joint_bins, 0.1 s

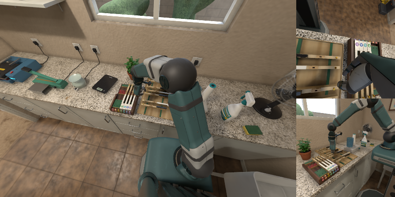R joints -40 34 97 47 -99, 480 305 129, 49 -37 -79, -57 55 -61, 9, tips 14 30 124, 15 64 126, 7 43 74. Torso joints 698. Base. Head 10 56. Camera 10 186 757, 55 10 -83, 17 -98 0

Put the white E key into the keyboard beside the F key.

133 134 120 150 109 22 128 128 128 128 128 128 128 128 128 128 128 128 128 128 128
